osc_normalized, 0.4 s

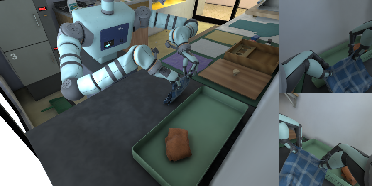R 612 -18 901, 14 45 -88, 97 10 20, 0, tips 13 31 106, 18 43 106, 4 43 107. L 603 75 901, 23 -42 -88, -97 -10 -21, 0, tips 12 -28 106, 18 -41 105, 3 -40 107. Base. Camera 909 -480 1310, -58 50 -65, 66 75 -1

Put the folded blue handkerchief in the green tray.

[0.335, 0.009, -0.114, 0.011, -0.059, -0.044, 1.00, 0.000, 0.014, -0.005, 0.001, -0.009, -0.003, 0.000, 0.000, 0.000, 0.352, 0.010, -0.115, 0.014, -0.052, -0.045, 0.99, 0.001, -0.016, -0.007, 0.001, 0.008, -0.003, 0.002, -0.001, -0.006, 0.000, 0.000, 0.000]
